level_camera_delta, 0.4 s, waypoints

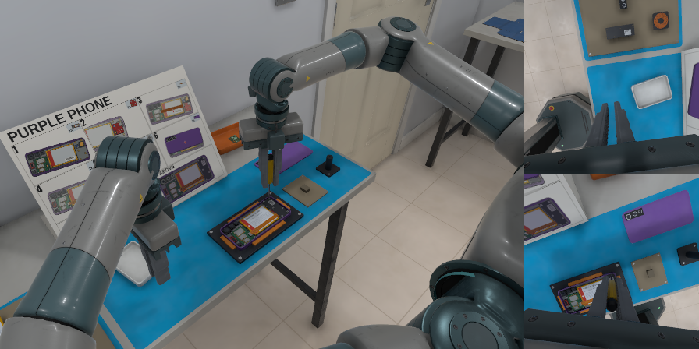R 20 618 688, -1 100 0, 96 1 27, 14. L -184 606 422, 0 100 0, -69 0 73, 13. Base. Camera 1545, 0 66 75, 100 0 0

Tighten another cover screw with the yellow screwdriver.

R501506500499620500486 L499500500 B500500500
